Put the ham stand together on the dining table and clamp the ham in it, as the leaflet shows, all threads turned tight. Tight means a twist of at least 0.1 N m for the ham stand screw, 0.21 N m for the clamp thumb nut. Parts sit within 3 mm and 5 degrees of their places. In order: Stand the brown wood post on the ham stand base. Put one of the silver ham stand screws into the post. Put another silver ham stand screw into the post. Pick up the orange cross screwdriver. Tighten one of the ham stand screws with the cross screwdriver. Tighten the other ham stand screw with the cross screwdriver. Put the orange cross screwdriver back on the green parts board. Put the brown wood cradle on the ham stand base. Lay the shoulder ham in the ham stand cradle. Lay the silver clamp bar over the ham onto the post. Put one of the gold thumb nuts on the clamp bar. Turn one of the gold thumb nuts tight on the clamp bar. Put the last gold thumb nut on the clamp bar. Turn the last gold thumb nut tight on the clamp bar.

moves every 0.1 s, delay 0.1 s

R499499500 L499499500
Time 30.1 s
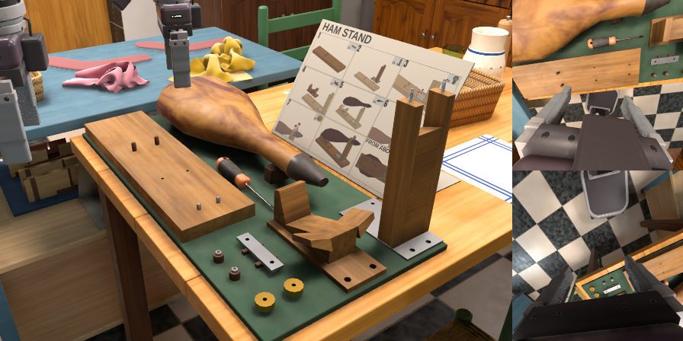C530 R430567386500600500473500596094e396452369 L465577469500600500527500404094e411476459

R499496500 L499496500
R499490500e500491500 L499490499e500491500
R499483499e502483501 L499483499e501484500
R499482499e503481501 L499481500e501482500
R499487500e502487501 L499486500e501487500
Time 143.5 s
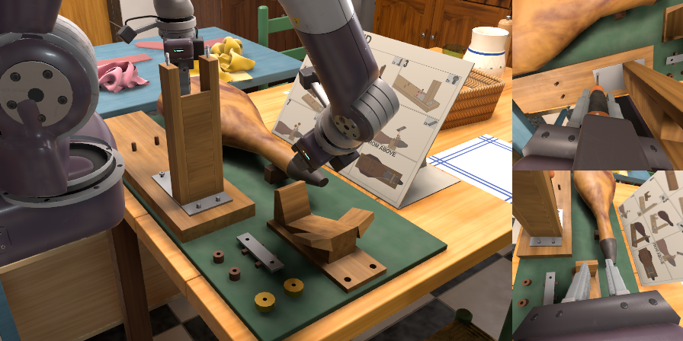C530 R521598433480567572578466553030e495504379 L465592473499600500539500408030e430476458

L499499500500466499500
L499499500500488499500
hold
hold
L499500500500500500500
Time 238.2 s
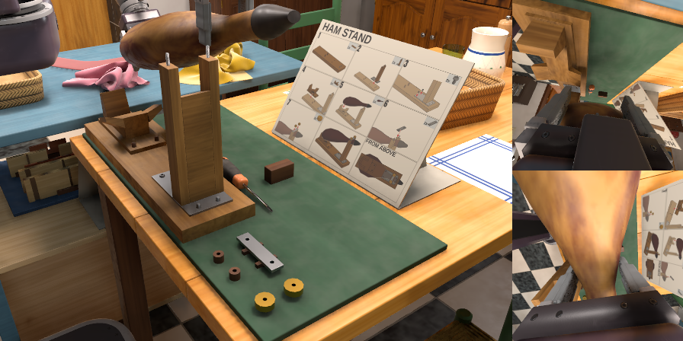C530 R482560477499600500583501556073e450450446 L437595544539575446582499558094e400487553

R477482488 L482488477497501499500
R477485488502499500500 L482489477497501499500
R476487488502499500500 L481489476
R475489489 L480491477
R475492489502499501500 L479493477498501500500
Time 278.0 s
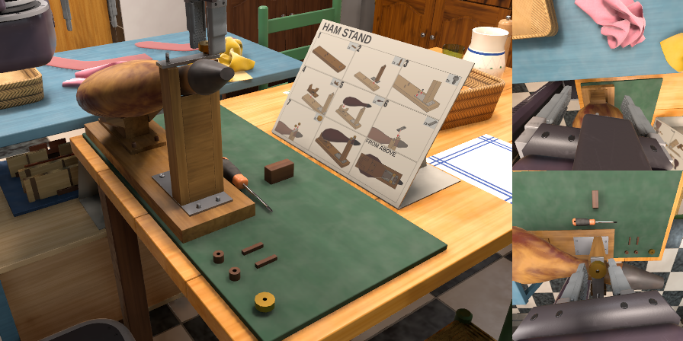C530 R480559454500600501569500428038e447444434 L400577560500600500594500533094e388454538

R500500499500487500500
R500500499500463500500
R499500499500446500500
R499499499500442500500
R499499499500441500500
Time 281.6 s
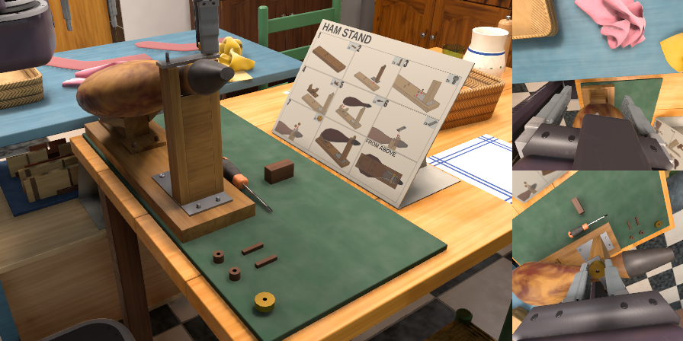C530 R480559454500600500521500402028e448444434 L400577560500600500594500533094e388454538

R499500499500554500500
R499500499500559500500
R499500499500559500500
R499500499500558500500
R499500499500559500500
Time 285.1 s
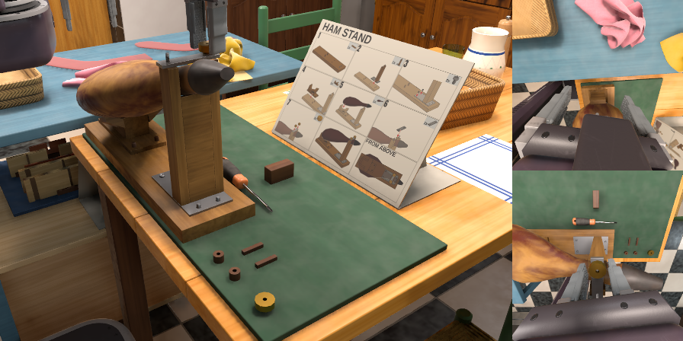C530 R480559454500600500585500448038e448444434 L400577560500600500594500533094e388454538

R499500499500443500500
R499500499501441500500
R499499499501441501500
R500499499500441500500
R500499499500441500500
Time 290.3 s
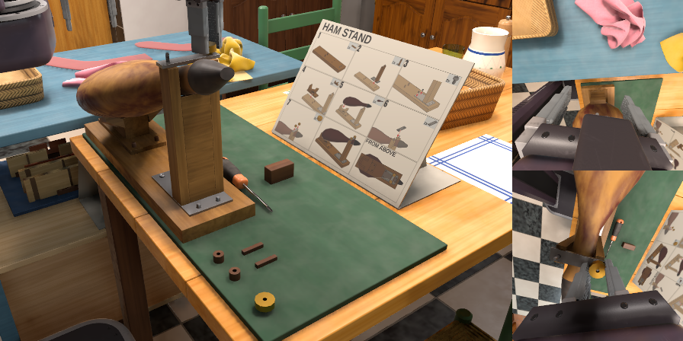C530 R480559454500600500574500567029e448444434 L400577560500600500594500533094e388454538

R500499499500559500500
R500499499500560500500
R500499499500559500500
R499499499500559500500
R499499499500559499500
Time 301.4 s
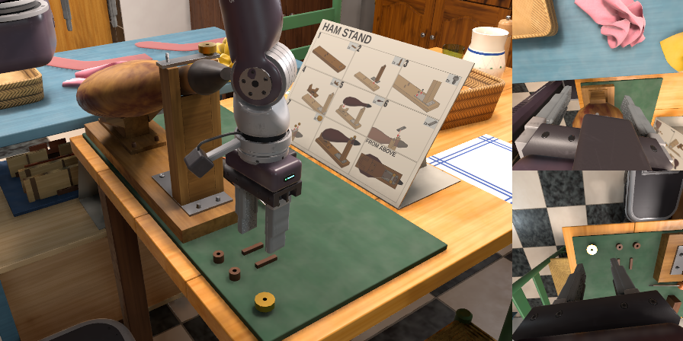C530 R503611387499600500428499569046e482486394 L400577560500600500594500533094e388454538

R502535495499494499500
R501534496499498499500
R500529497
R500521497
R500511499500500499500
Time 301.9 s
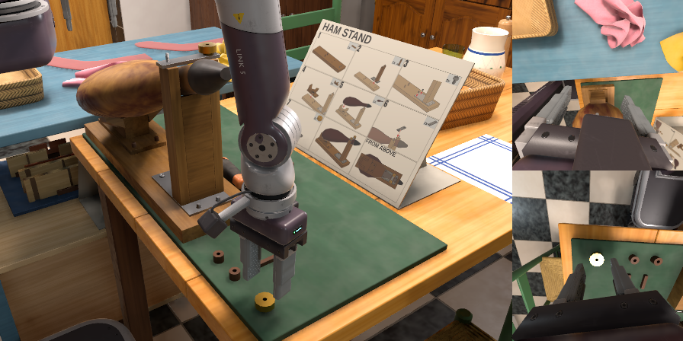C530 R505626385499600500425499566046e485502392 L400577560500600500594500533094e388454538

R499503500
hold
hold
hold
hold
R498506499
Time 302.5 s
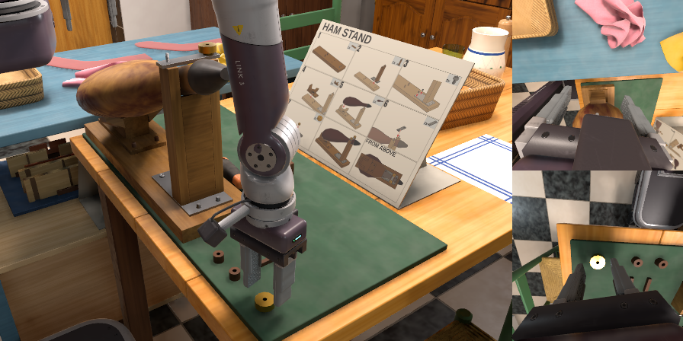C530 R505627385500600500425500566046e485503391 L400577560500600500594500533094e388454538

R496512498
R496514499
R499511499
R499506500
hold
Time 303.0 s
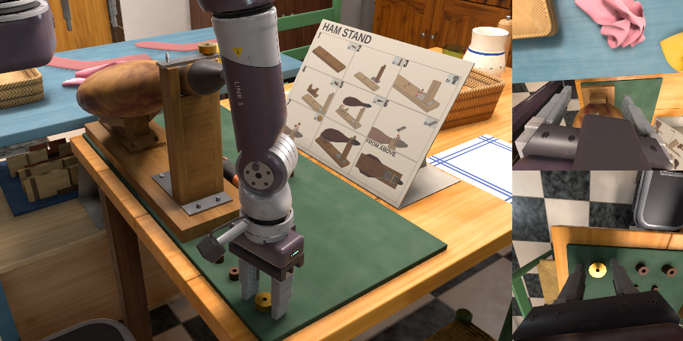C530 R504633385499600500425500566046e485509391 L400577560500600500594500533094e388454538

R499499500
hold
R499499500500500500460
R499499500500500500460
R499499500500500500471
hold
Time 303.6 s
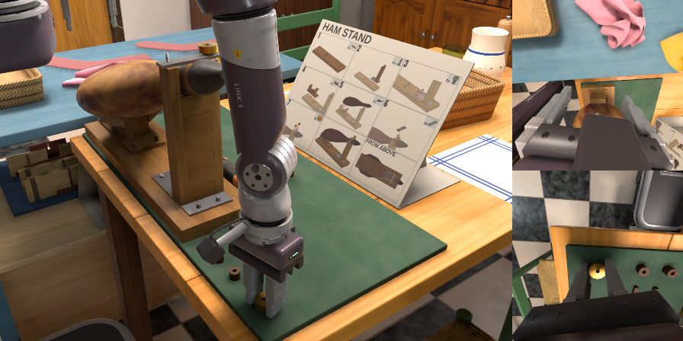C530 R504633385499600500425500566028e485509391 L400577560500600500594500533094e388454538

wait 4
R499486500
R499471501
R498461502
R496457504
R495453507
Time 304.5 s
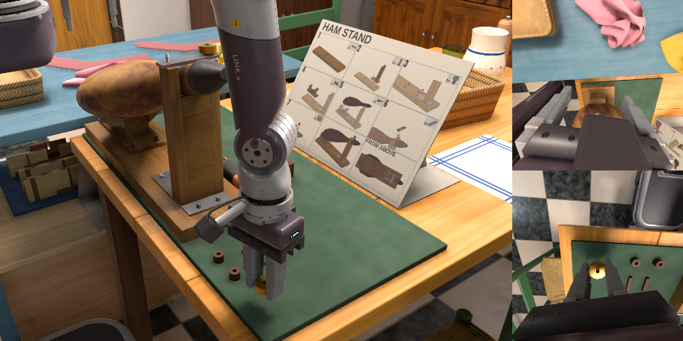C530 R503618385500600499425500566028e484494392 L400577560500600500594500533094e388454538

R494450510
R493448512
R491448512
R491448513
R491447513
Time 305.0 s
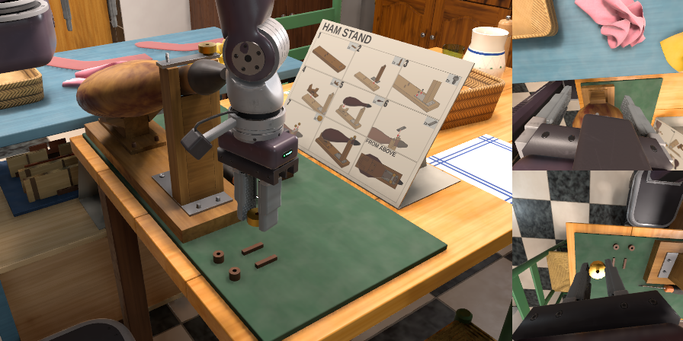C530 R500593391500600499425501566028e475469398 L400577560500600500594500533094e388454538

R491448513
R492448513
R491447513
R491448513
R489450517
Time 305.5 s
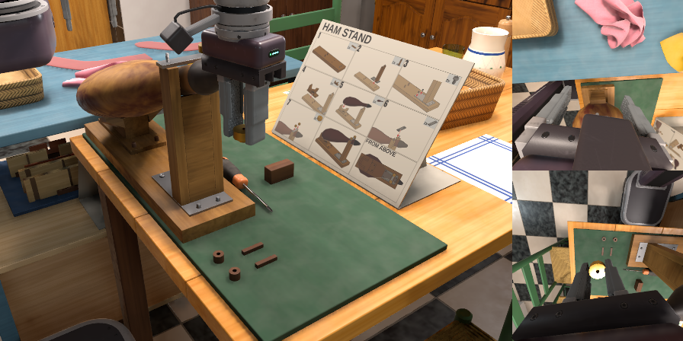C530 R496563399500600499425501566028e458447406 L400577560500600500594500533094e388454538

R486454522
R480463530
R475474537
R472486543
R470495545
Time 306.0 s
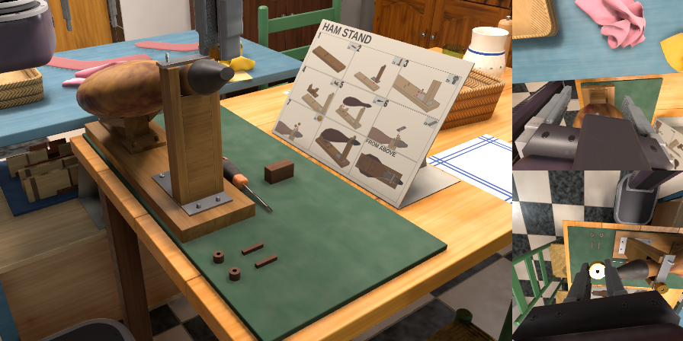C530 R486546414500600499425501566027e439436416 L400577560500600500594500533094e388454538

R470500545e483494513
R470501544
R473502539
R477503533
R482504526501500500500
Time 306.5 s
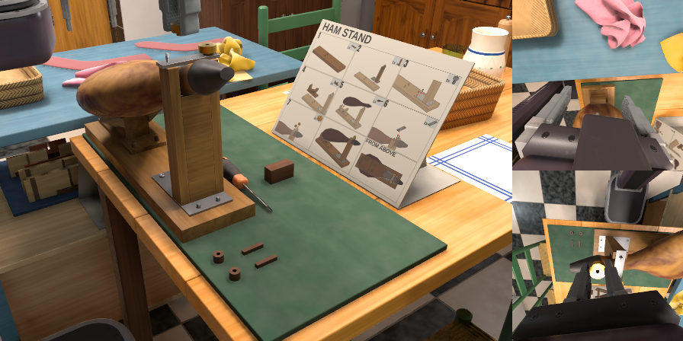C530 R471547436500600499425501566027e431435422 L400577560500600500594500533094e388454538

R487504519
R492503510
hold
hold
hold
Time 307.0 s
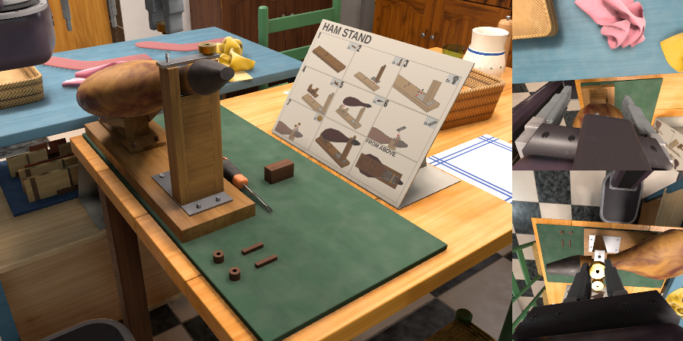C530 R466548443500600500425500566027e431435423 L400577560500600500594500533094e388454538

hold
R498506501
R497512503
R497513502
R498511500
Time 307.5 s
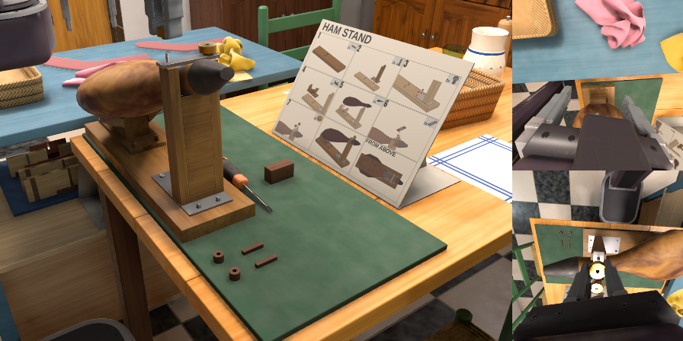C530 R466552444500600499425500566027e434436426 L400577560500600500594500533094e388454538

R499506499
hold
hold
hold
R500501499
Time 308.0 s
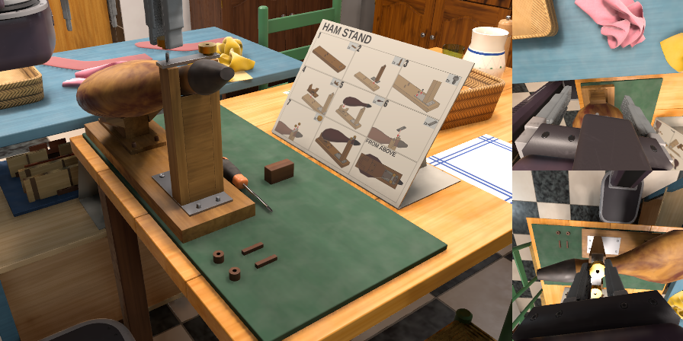C530 R465554444500600500425500566027e435437426 L400577560500600500594500533094e388454539

R500503498
R499504498
R499505499
R499505499
R499504499
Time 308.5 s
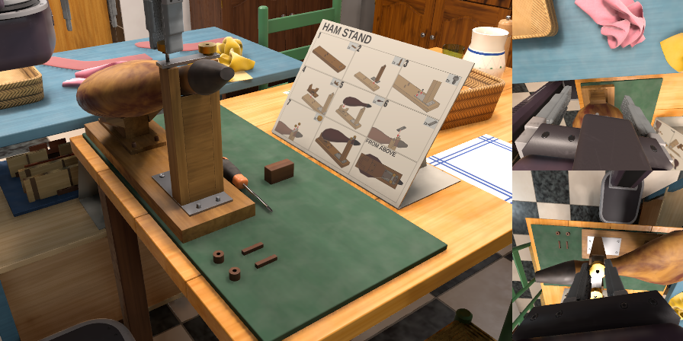C530 R465557444500600499425500566027e437438428 L400577560500600500594500533094e388454539

R499504499
R500504499
R500504499
R500504500
R500499499
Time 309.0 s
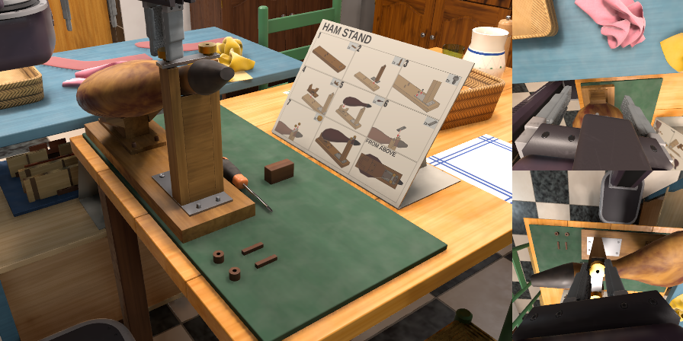C530 R465559444500600499425500566027e439439428 L400577560500600500594500533094e388454539

hold
hold
hold
hold
hold
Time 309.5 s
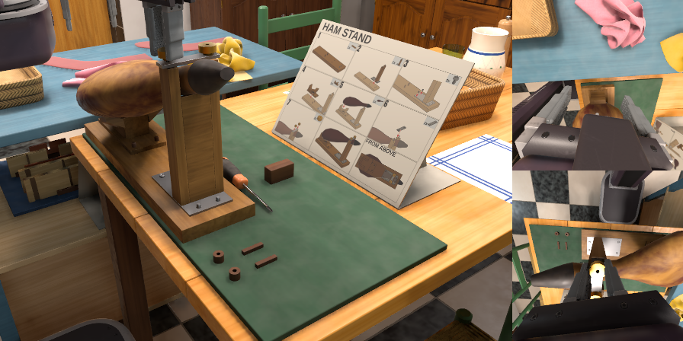C530 R465559444500600500425500566027e439439428 L400577560500600500594500533094e388454538

R500500500
R500501500
hold
hold
R500501500500522500500
R500501500500544500500
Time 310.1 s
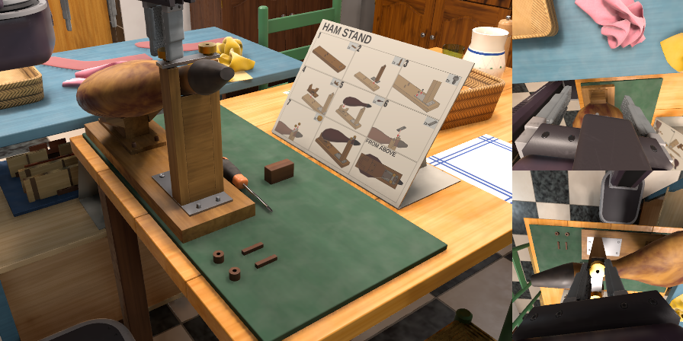C530 R465559444500600500434500575027e439439428 L400577560500600500594500533094e388454539

R500501500500553500500
R500501500500554500500
R500501500500554499500
R500501499500554499500
R500501499500553500500
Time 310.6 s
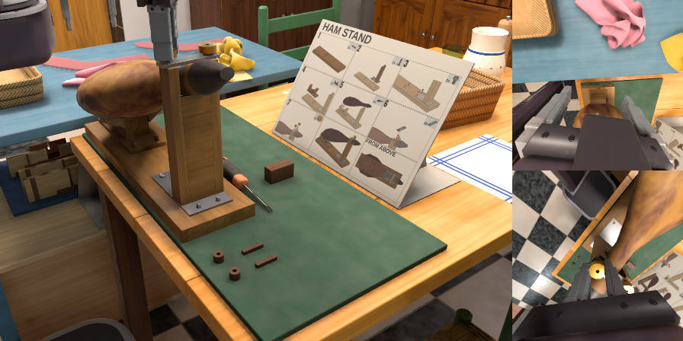C530 R465559444500600500528500596027e439439428 L400577560500600500594500533094e388454539

R500501499500553500500
R500501499499554500500
R500501499499554500500
R500501499499554500500
R500501499499554500500
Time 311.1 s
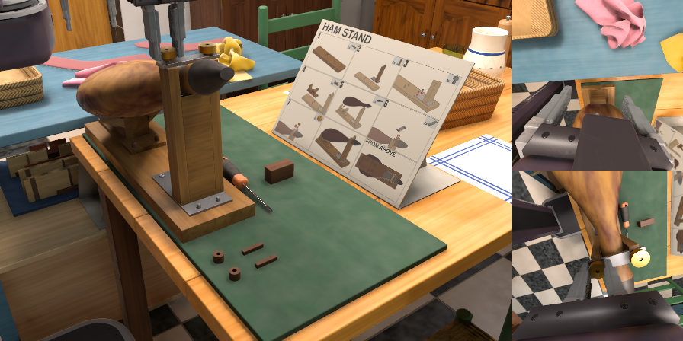C530 R465559444500600501596500529027e439439428 L400577560500600500594500533094e388454539

R500501499499554500500
R500501499500554500500
R499501499500554500500
R499501499499550500500
R499501499500531500500
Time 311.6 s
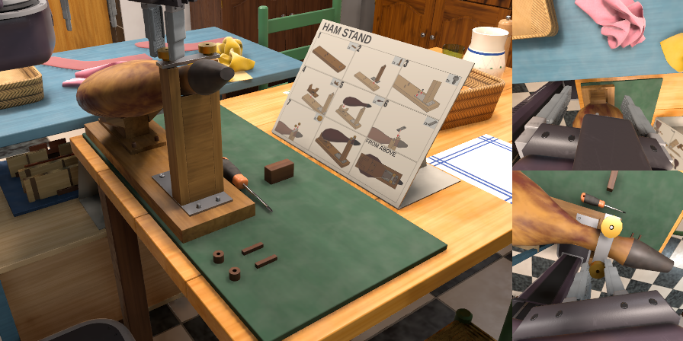C530 R466559444500600501577500436027e439439428 L400577560500600500594500533094e388454539

R499501499500512500500
hold
hold
R500499499
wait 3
R500500499500500500511
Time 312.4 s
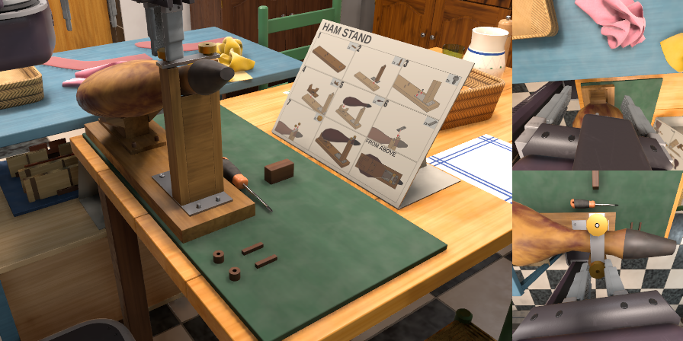C530 R466559444500600501570500429027e439439428 L400577560500600500594500533094e388454538

hold
hold
R499499499
R499499499500498500500
R499500499500480500500
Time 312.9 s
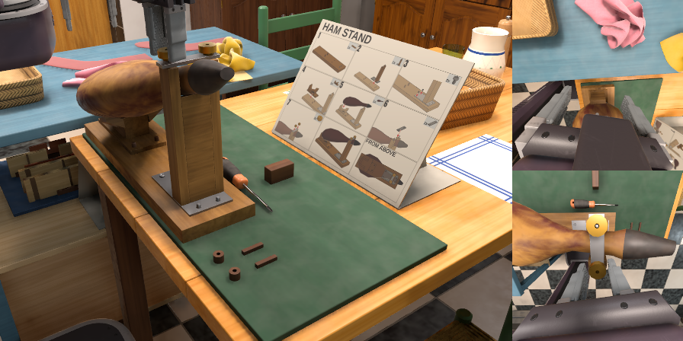C530 R466559444500600501571500429038e439439428 L400577560500600500594500533094e388454539

R499501499500457500500
R499500499500444500500
R499500499500442500500
R499500499500441500500
R499500499500441501500
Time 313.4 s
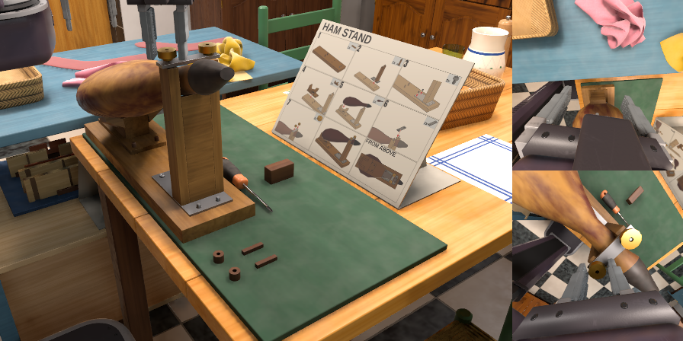C530 R466559444500600500596500529038e439439429 L400577560500600500594500533094e388454539

R499499499500441501500
R499499499501441500500
R499499499501442500500
R499500499500441500500
R500500499500441500500
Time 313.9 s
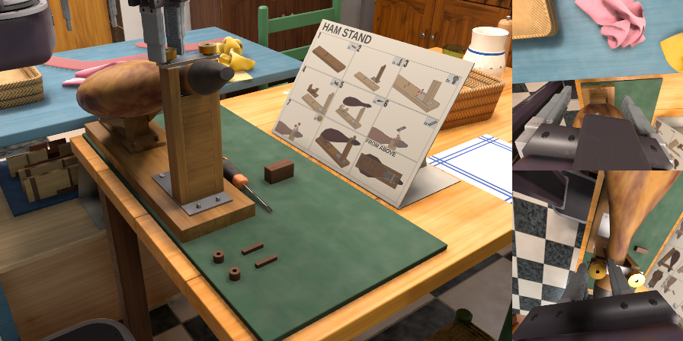C530 R465559444500600500527500596038e439439429 L400577560500600500594500533094e388454539

R500499499500441501500
R500499499500442501500
R499500499500442500500
R499500499500441500500
R499499499500441500500
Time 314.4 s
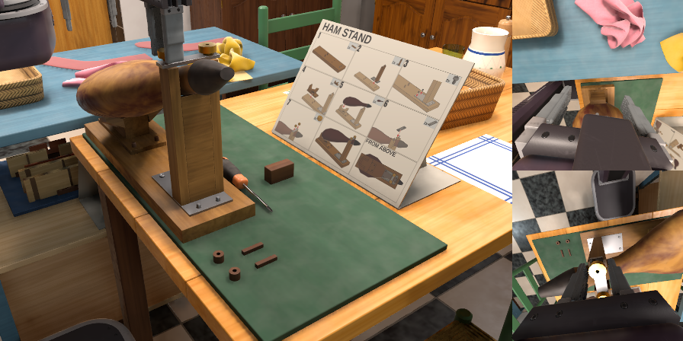C530 R465559444500600500425500567038e440439429 L400577560500600500594500533094e388454539

R500499499500441500500
R500499499500441500500
R499500499500442500500
R499500499501442500500
R500499499501441500500
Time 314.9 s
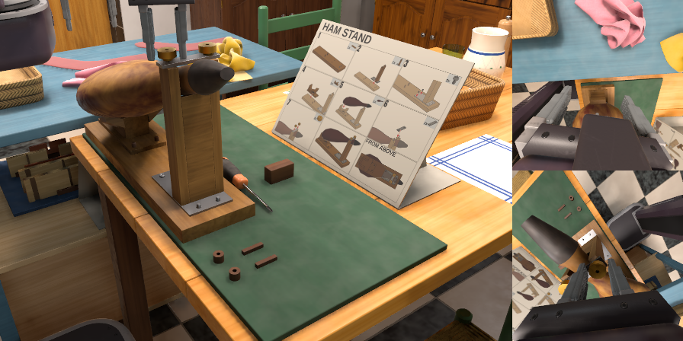C530 R465559444500600500412500453038e440439429 L400577560500600500594500533094e388454539

R500499499500441500500
R499499499500441500500
R499499499500441500500
R500500499500441500500
R500500499500443500500
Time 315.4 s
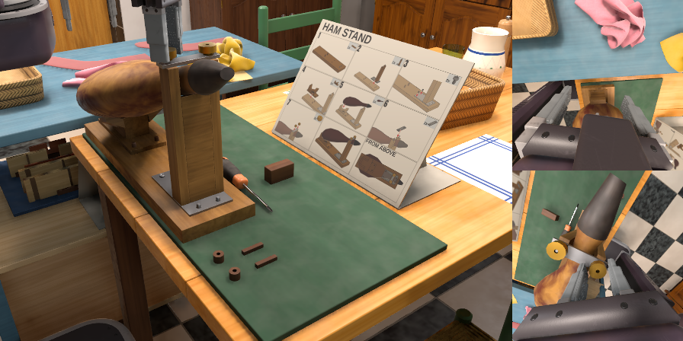C530 R465559444500600500493500400038e440439429 L400577560500600500594500533094e388454539

R500499499501462500500
R499499499501485500462
hold
R499500499500500500500
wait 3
R499500499500502500500
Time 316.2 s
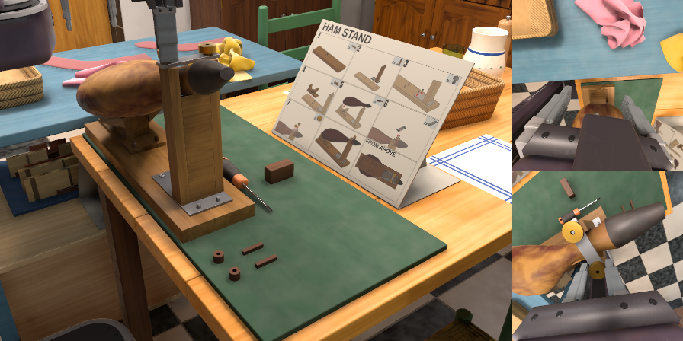C530 R466559444500600500527500404029e440439429 L400577560500600500594500533094e388454539

R499500499500520500500
R499500499500544500500
R499500499500556500500
R499500499499558500500
R499499500499559500500
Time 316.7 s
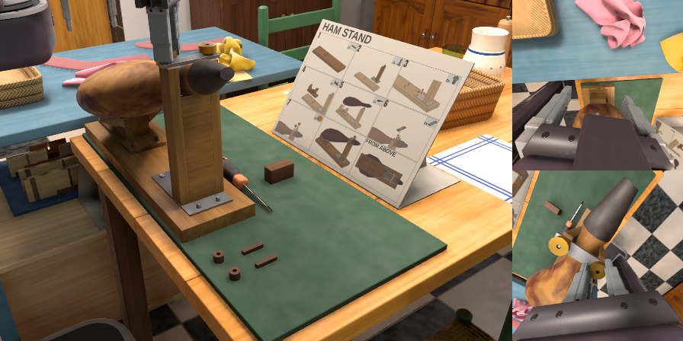C530 R466559444500600500453500412029e440439429 L400577560500600500594500533094e388454539

R499499500500559500500
R499499500500559500500
R499499500499559500500
R499499500500559500500
R499499500500560500500
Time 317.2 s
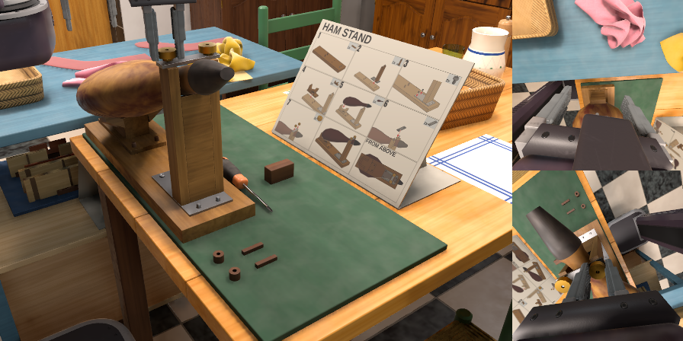C530 R465559444500600499400500493029e440439429 L400577560500600500594500533094e388454538

R499499500500559500500
R500499500500559500500
R500499500500560500500
R500499500500559499500
R500499500500558499500
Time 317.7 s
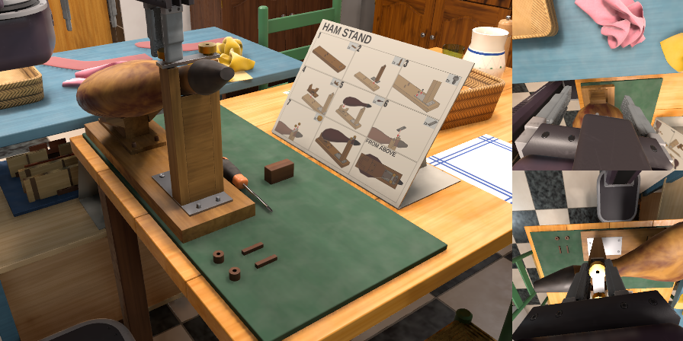C530 R465559444499600500460500592029e440439429 L400577560500600500594500533094e388454538

R500499500500559499500
R500499500500559499500
R500499499500559500500
R500499499499560500500
R500499499499559500500
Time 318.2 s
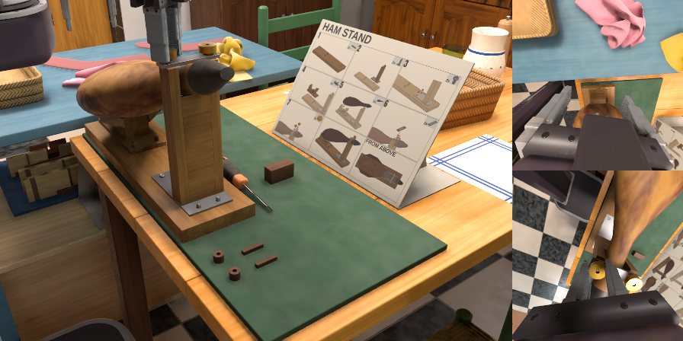C530 R465559444499600500565500576029e440439429 L400577560500600500594500533094e388454538

R500499499500559500500
R500499499500559500500
R500499499499559500500
R500499499499559500500
R499499499499559500500
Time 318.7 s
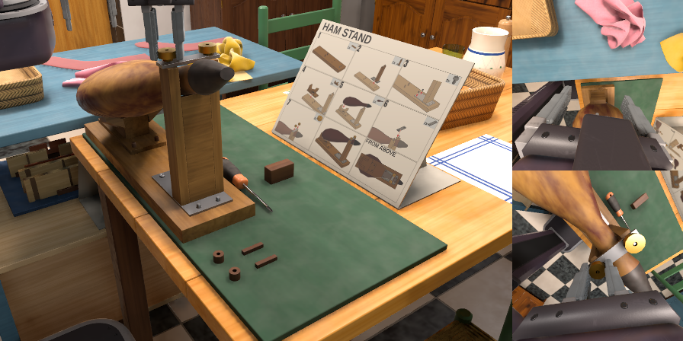C530 R466559444500600500597500475029e440439429 L400577560500600500594500533094e388454539

R499499499500558499500
R499499499500539499500
R499499499500516500500
hold
hold
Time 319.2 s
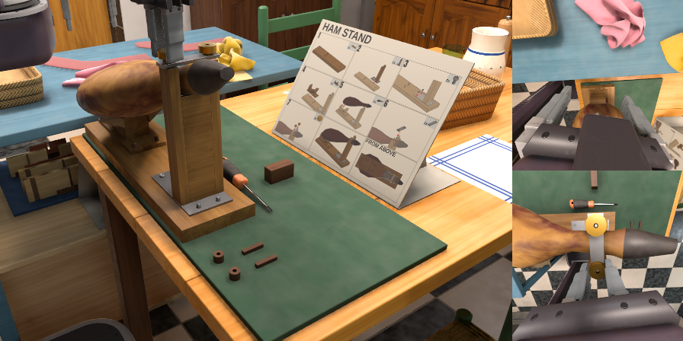C530 R466559444500600501567500426029e440439429 L400577560500600500594500533094e388454538

R499499499500500500510
hold
R499499499500498500500
R499499499500480500500
R500499499500456500500
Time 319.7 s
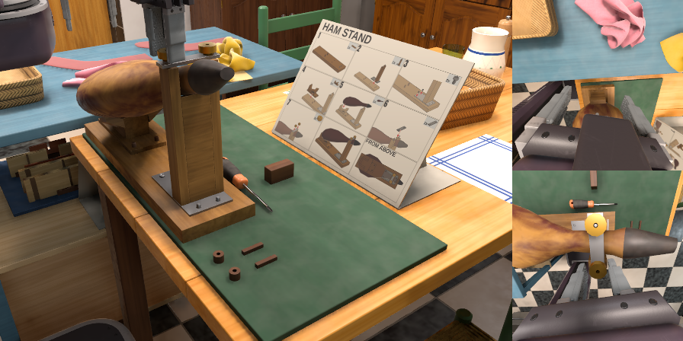C530 R465559444500600500571500430039e440439429 L400577560500600500594500533094e388454539

R500499499500444500500
R499500499500441500500
R499500499500441500500
R499499499501441500500
R499499499501441501500
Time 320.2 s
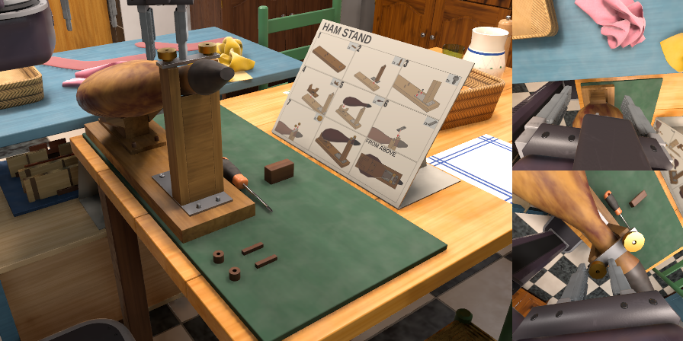C530 R465559444500600500593500537039e440439429 L400577560500600500594500533094e388454539

R500499499500441501500
R500500499500441500500
R499500499500441500500
R499499499500441500500
R500499499500441500500e498501498
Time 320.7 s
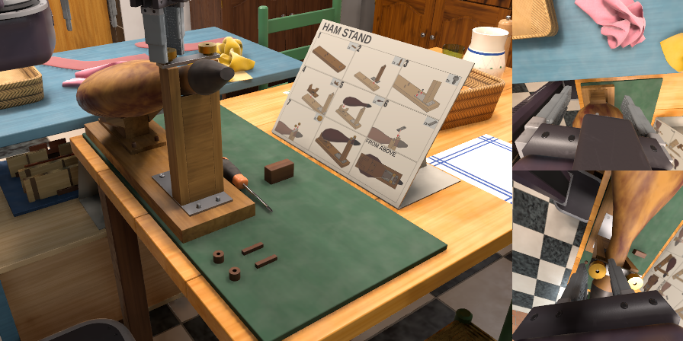C530 R465559444500600500507500600039e440439429 L400577560500600500594500533094e388454539

R500500499500441500500
R499499499500441501500
R499499499500441501500
R500500499500441500500
R500500499501441500500
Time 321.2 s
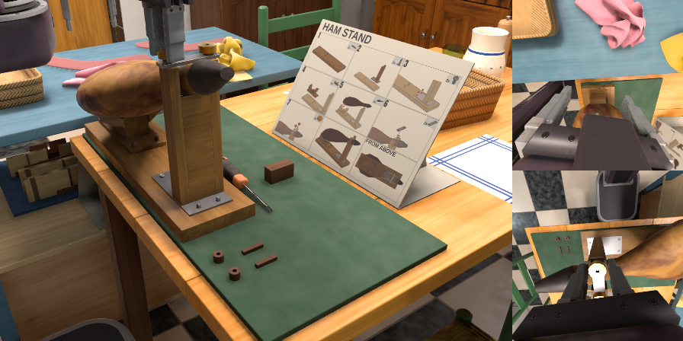C530 R466559444500600499413500550039e440439429 L400577560500600500594500533094e388454538

R499499499500441500500
R499499499500441500500
R499499499500441500500
R499500499500441500500
R500500499500441500500
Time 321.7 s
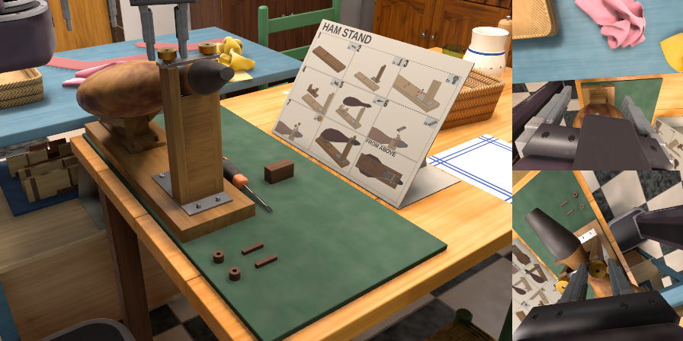C530 R465559444500600500417500444039e440439429 L400577560500600500594500533094e388454538

R500499499500441500500
R499499499500441500500
R499500499501441501500
R499500499501442501500
R500499499500461500500
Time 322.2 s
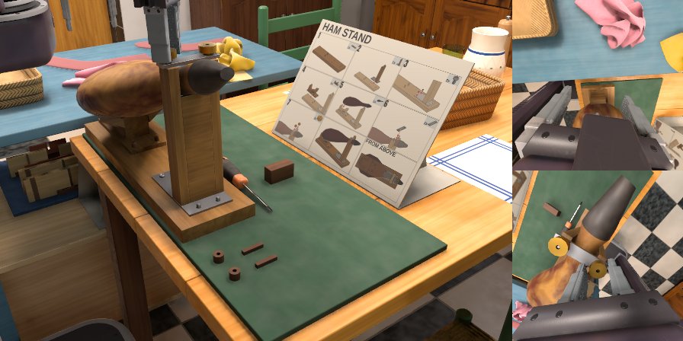C530 R465559444500600500503500400039e440439429 L400577560500600500594500533094e388454538

R500499499500485499461
hold
hold
hold
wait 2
R499500499500502500500
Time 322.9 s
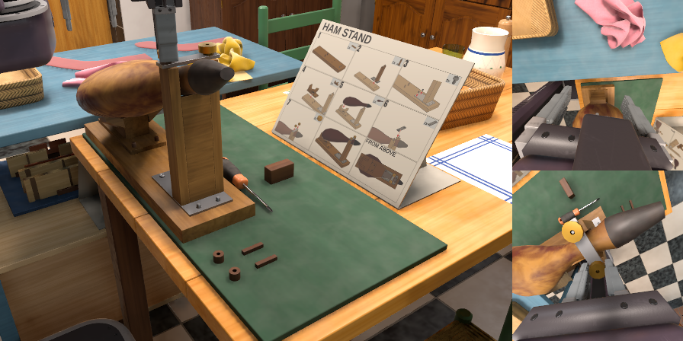C530 R466559444501600500527500404028e440439429 L400577560500600500594500533094e388454538

R499500499500520500500
R499500499500543500500
R499500499500556500500
R499499499500558500500
R499499499500559500500
